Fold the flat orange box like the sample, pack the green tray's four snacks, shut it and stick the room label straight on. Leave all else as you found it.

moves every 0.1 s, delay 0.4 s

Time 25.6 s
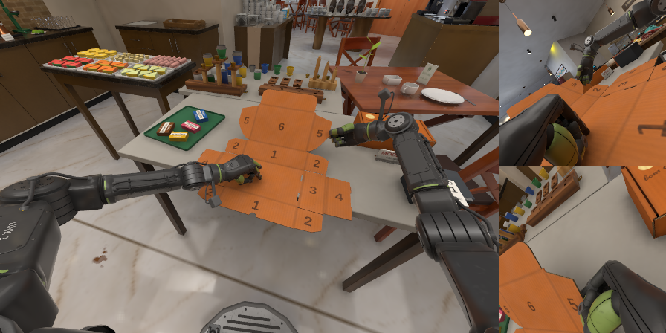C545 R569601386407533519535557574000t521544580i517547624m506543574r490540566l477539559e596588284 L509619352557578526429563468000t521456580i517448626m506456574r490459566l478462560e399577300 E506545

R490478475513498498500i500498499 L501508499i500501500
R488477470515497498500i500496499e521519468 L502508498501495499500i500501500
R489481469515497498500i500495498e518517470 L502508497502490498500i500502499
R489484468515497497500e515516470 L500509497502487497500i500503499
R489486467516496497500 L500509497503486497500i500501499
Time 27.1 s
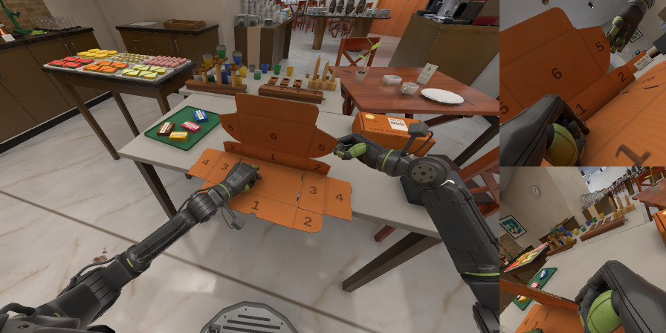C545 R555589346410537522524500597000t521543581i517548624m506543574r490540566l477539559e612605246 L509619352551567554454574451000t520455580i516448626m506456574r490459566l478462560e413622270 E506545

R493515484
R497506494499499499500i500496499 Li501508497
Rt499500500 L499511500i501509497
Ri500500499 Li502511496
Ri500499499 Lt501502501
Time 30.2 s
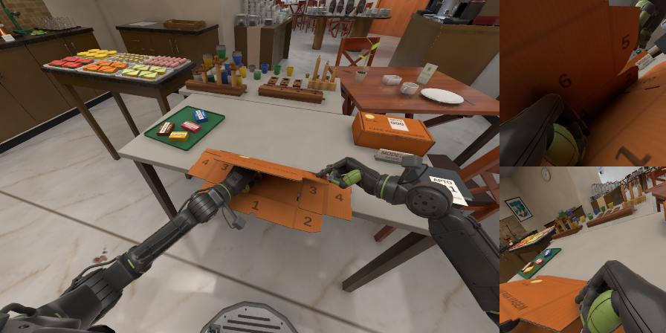C545 R550599332412545514515500599000t521544580i517548625m506543574r490540566l477539559e614605235 L509619352550567555455574451000t521456581i517450625m506456574r490459566l478462560e413622270 E506545

R517480525501505505500i500499500
R523482527501506506500
R528485526501505505500
R531490519499504504500
R530495510497503503500i500499500
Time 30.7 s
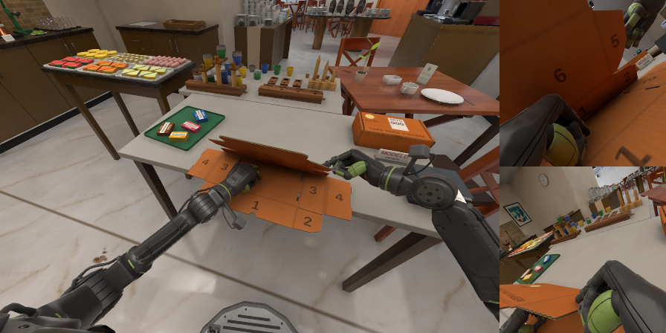C545 R555592340410540518520500598000t521544580i517549625m506543574r490540566l477539559e614604240 L509619352550567555455574451000t521456580i517450625m506456574r490459566l478462560e413622270 E506545

R520498503497502502500
hold
R500500500
hold
hold
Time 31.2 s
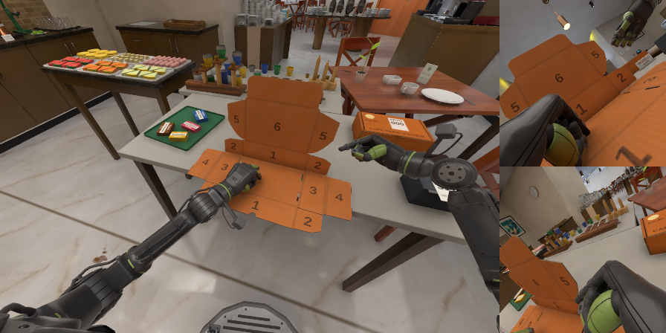C545 R570588348409534524526503596000t521544580i517548624m506543574r490540566l477539559e615602244 L509619352550567555454574451000t521456580i517450625m506456574r490459566l478462560e413622270 E506545

R492500492504496496500 L497508496500500499500
R484500484509492491500 L495502491
R481500480511490489500 L492490484503501497500t500501500
R482500480510489489500 L488480477506502494500i502512495
R481500479510489489500 L483483468510503490500t499500500i501504498
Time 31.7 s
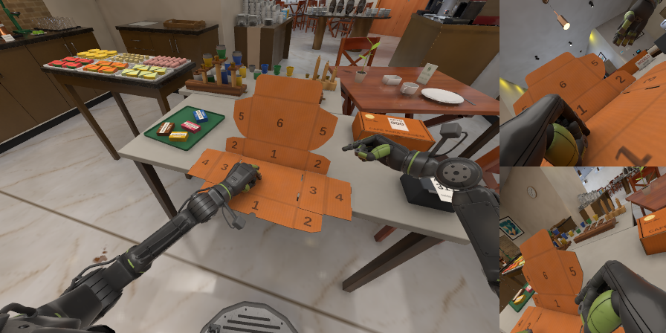C545 R569588346409536522524501597000t521544580i517547624m506543574r490540566l477539559e615602243 L509619351550567554454574451000t521456580i517450625m506456574r490459566l478462560e412621270 E506545

R480501480511489489500 L479494460512504487500i499495503
R478502486511490489500 L477501457513504486500t500499500i499494503
R476504492510490489500 L477503457514505486500i499494503
R474506501510489489500 L477504458514505486500i499494502
R474507508510489489500 L477506460513505487500i499497501
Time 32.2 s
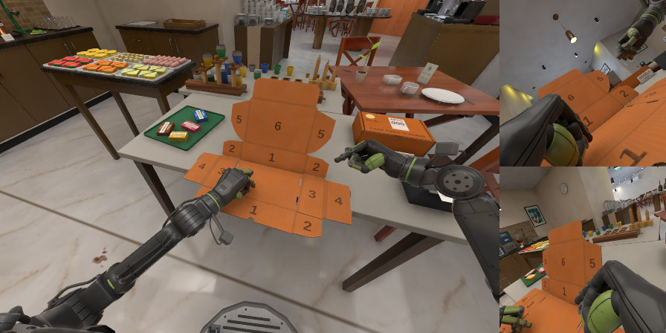C545 R559589335415551513503479598000t521544580i517547624m506543574r490540566l477539559e615603238 L502613338561553559463584462000t521457581i519461621m506456574r490459566l478462560e405623253 E506545

R475507512510490490500 L480514465511504489500
R476507513510490490500 L484524472508503491500
R476508513510490489500 L492535485
R476507513510490489500 L499541499502500498500
R476508513510490489500 L505534517
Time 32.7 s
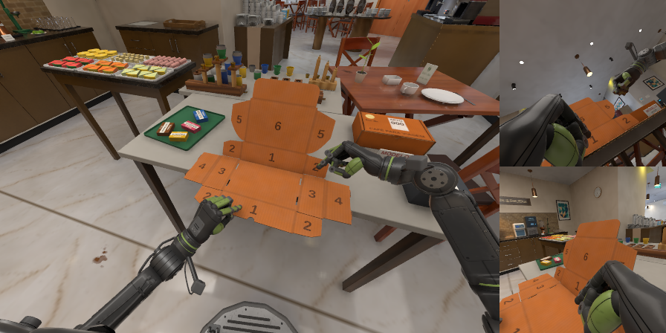C545 R547593337424565508478463590000t521544580i517547624m506543574r490540566l477539559e611605247 L490616317575523562482597485000t521456581i518454624m506456574r490459566l478462560e401621228 E506545

R477508513510490489500 L509522528
R477508512510490489500 L507510522
R477509511511490490500
R478512510511490490500
R480515509510490489500
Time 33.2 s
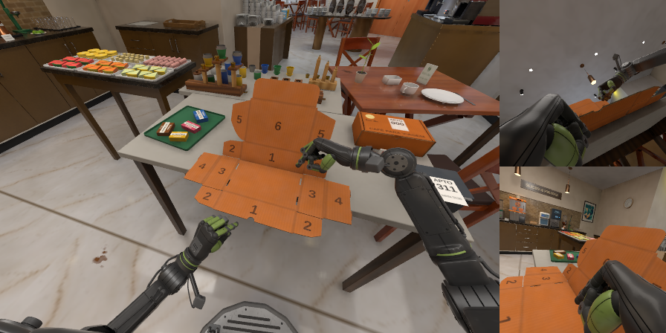C545 R535598344438578508453455576000t521544580i517547624m506543574r490540566l477539559e603605261 L490632319576516562487599490000t521456581i518454624m506456574r490459566l478462560e408625231 E506545

R482517508510490489500
R484519507511490490500
R486522505511490490500
R487520504510491490500
R492512503506494493500
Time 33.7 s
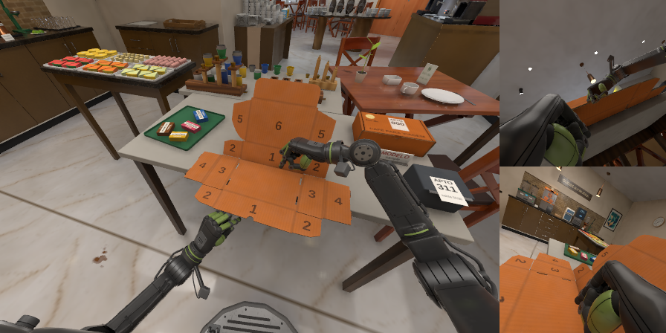C545 R524606350452587513431454556000t521544580i517547624m506543574r490540566l477539559e596605271 L491633321576517562487599489000t521456581i518454624m506456574r490459566l478462560e409626232 E506545

hold
hold
hold
hold
hold
